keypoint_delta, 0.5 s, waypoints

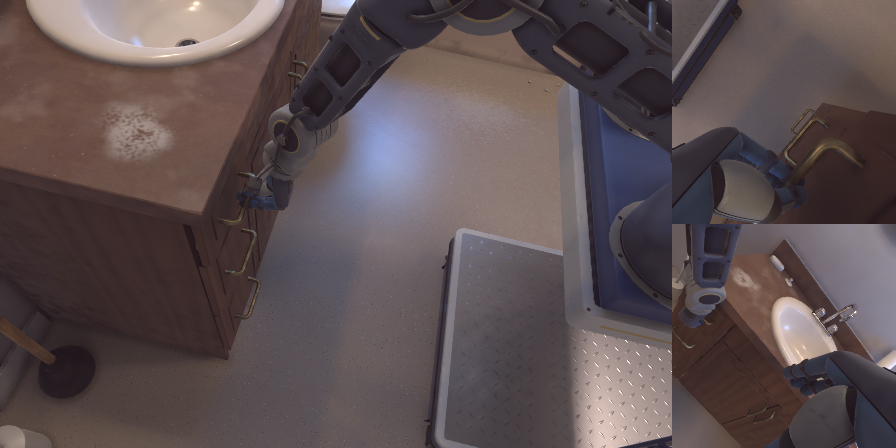R 237 346 625, 0 100 0, -98 0 21, 81, tips 13 -10 103, 18 89 104, 3 90 105, -11 90 102. L -89 690 468, -80 58 17, -57 -81 12, 0, tips 12 -35 104, 17 -44 106, 3 -42 104, -11 -44 102. Camera 1338, 8 85 52, 100 -9 0

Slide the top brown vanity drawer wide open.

R500500500500500500500500500 L570492485511516498513514497t503475487i499519491m500503498r501505498
